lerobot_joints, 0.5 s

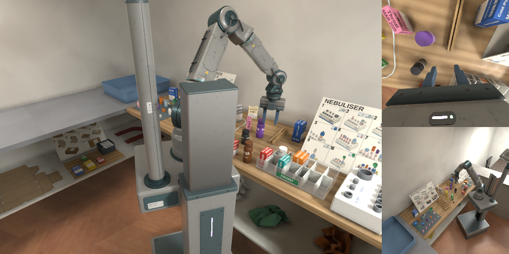R joints 43 35 -36 111 29 43 -55, 209 -447 943, -1 -1 -100, -65 -76 1, 44. Torso joints 554. Base. Camera -677 177 1450, 86 -21 -46, -25 -97 -2
{"j1.pos": 42.9, "j2.pos": 34.9, "j3.pos": -36.3, "j4.pos": 111.5, "j5.pos": 29.0, "j6.pos": 42.8, "j7.pos": -55.4, "grip.pos": 40, "t1.pos": 554.1, "forward.pos": 0.0, "left.pos": 0.0, "turn_left.pos": 0.0}

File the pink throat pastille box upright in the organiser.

{"j1.pos": 34.6, "j2.pos": 38.0, "j3.pos": -32.3, "j4.pos": 102.2, "j5.pos": 26.6, "j6.pos": 47.4, "j7.pos": -48.9, "grip.pos": 40, "t1.pos": 554.1, "forward.pos": -0.2, "left.pos": 0.0, "turn_left.pos": 0.0}
